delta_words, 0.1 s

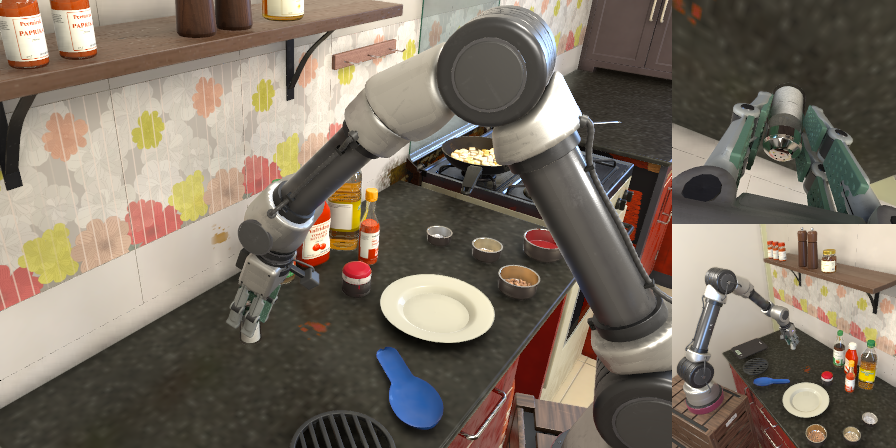R -133 631 826, -32 94 14, -40 0 -92, 34. Camera 747, 1 48 88, 100 -3 0

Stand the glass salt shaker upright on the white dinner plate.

R right 54 up 1 away 19 cw 4 tipright 1 close 9
